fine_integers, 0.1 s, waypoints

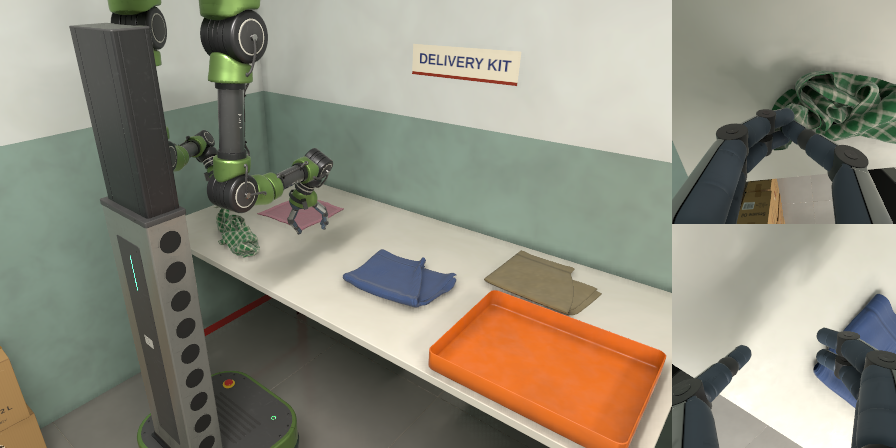R 368 -153 959, 25 0 -97, 77 -61 20, 64, tips 0 -42 145, 12 40 147, -12 40 147. L 354 321 930, 13 0 -99, -22 -97 -3, 0, tips 0 7 143, 12 1 146, -12 0 145. Base. Camera -708 -1268 1704, 66 61 -43, 67 -74 -2
36774,-15269,95853,27021,13333,3483,6437,0,-4154,14517,1152,4003,14686,-1152,3983,14660,35384,32120,93013,-30958,3544,-2059,0,0,695,14319,1152,80,14579,-1151,-12,14510,0,0,0

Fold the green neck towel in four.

36800,-15241,95841,26972,13376,3486,6504,0,-4148,14522,1151,4038,14688,-1151,4025,14635,35430,32053,92988,-30967,3537,-2055,0,0,-1473,13073,1151,1965,13465,-1152,1673,13541,-59,60,0
